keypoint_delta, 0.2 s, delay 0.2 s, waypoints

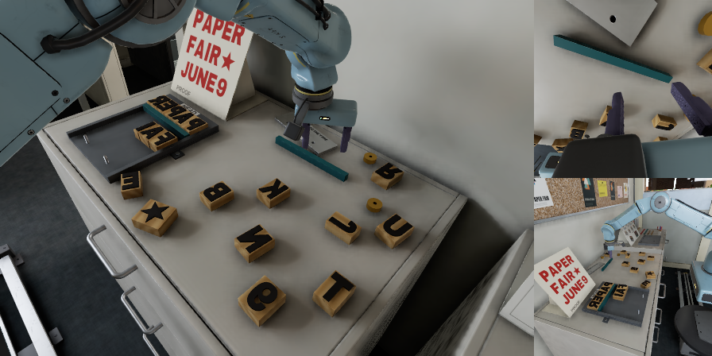R 89 365 510, 4 100 3, 98 -4 -19, 61. Base. Camera 434, 2 67 74, 100 -2 0

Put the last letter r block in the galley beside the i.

R588510468510503455498497553 B500500500
